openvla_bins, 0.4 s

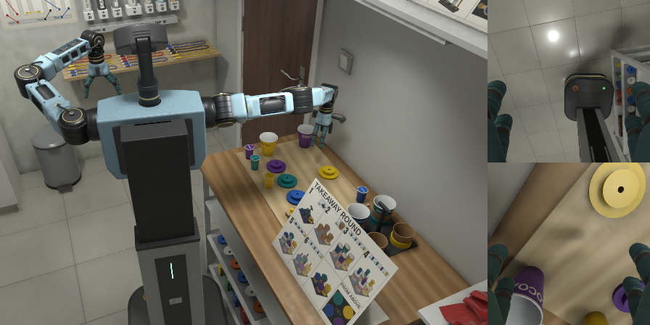R 342 -111 1922, -2 80 61, -44 54 -72, 112, tips 19 -64 131, 19 64 131, -19 64 131, -19 -64 131. L -582 -293 1809, -2 80 61, 97 -13 19, 112, tips 19 66 131, 19 -66 131, -19 -66 131, -19 66 131. Base. Camera 1207, 2 -79 -61

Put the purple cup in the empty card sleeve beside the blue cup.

128 128 128 128 128 128 255 128 128 128 128 128 128 128 128 128 128 128 128 128 128 128 128 128 128 255 128 128 128 128 128 128 128 128 128 128 128 128 193 140 128
